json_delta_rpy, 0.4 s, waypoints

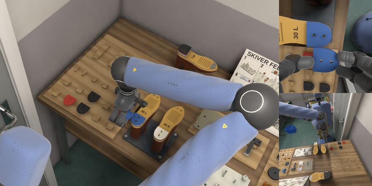R 585 -151 173, 5 -1 -100, -96 27 -5, 40, tips 0 -32 160, 15 30 160, -15 30 160. Base. Camera -167 -329 1384, 58 10 -81, 28 -96 8

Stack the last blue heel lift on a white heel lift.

{"arm": {"position": {"x": -15.7, "y": -92.3, "z": 15.8}, "rotation": {"roll": -0.3, "pitch": 0.7, "yaw": -0.5}, "grip": 0.17, "thumb": {"thumb_x": 0.0, "thumb_y": 8.7, "thumb_z": -3.8}, "index": {"index_x": 0.0, "index_y": -6.6, "index_z": -2.0}, "middle": {"middle_x": 0.0, "middle_y": -6.5, "middle_z": -1.8}}}
